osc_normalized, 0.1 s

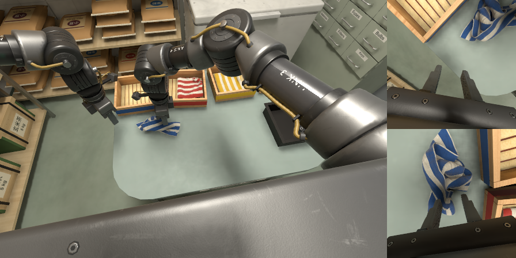R 538 32 54, 0 0 -100, 100 -2 0, 41. L 531 225 122, 0 0 -100, -82 -57 0, 41. Camera 115 -12 681, 48 -9 -87, -18 -98 0

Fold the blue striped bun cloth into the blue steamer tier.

[-0.008, 0.004, -0.031, 0.000, 0.002, -0.010, 0.26, 0.000, 0.000, 0.000, 0.000, 0.000, 0.000, 0.25]
